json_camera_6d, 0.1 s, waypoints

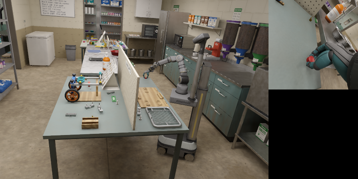R 151 -155 2535, -7 92 38, -94 -19 28, 17, tips 13 24 104, 18 54 105, 3 54 105. Base. Camera 831, 8 -92 -38
{"arm": {"position": [0.151, -0.155, 2.535], "rotation": [-0.335, 0.341, -0.879, -0.939, -0.194, 0.283], "gripper": 0.017, "thumb": [0.013, 0.024, 0.104], "index": [0.018, 0.054, 0.105], "middle": [0.003, 0.054, 0.105]}, "base": [0.000, 0.000, 0.000]}

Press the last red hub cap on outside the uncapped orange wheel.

{"arm": {"position": [0.151, -0.156, 2.535], "rotation": [-0.334, 0.332, -0.882, -0.939, -0.194, 0.283], "gripper": 0.003, "thumb": [0.014, 0.033, 0.102], "index": [0.018, 0.048, 0.103], "middle": [0.003, 0.052, 0.104]}, "base": [0.000, 0.000, 0.000]}
